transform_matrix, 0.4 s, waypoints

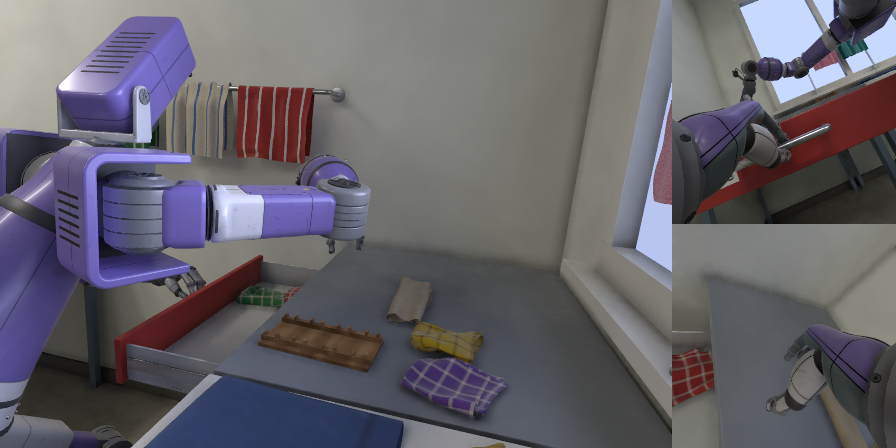R 669 -108 864, 1 -1 -100, 95 -32 1, 44, tips 15 6 124, 15 88 125, 6 44 74, -10 40 66. L 403 178 699, 5 -79 -62, -26 58 -77, 0, tips 14 -44 123, 21 -55 125, 4 -50 123, -12 -48 120. Base. Camera -189 -773 1157, 76 62 -21, 64 -76 6
right matrix: 0.319 0.948 0.005 0.669 0.948 -0.319 -0.014 -0.108 -0.011 0.009 -1.000 0.864; gripper: 0.044; thumb: 0.015 0.006 0.124; index: 0.015 0.088 0.125; middle: 0.006 0.044 0.074; ring: -0.010 0.040 0.066
left matrix: -0.963 -0.263 0.055 0.403 -0.204 0.584 -0.785 0.178 0.175 -0.768 -0.617 0.699; gripper: 0.000; thumb: 0.014 -0.044 0.123; index: 0.021 -0.055 0.125; middle: 0.004 -0.050 0.123; ring: -0.012 -0.048 0.120
base: 0.000 0.000 0.000

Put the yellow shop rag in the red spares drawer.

right matrix: 0.717 0.697 0.003 0.666 0.697 -0.717 -0.001 -0.230 0.001 0.002 -1.000 0.866; middle: 0.006 0.043 0.074
left matrix: -0.964 -0.262 0.054 0.403 -0.203 0.586 -0.784 0.179 0.173 -0.767 -0.618 0.701; thumb: 0.015 -0.062 0.115; index: 0.021 -0.048 0.122; middle: 0.004 -0.049 0.123
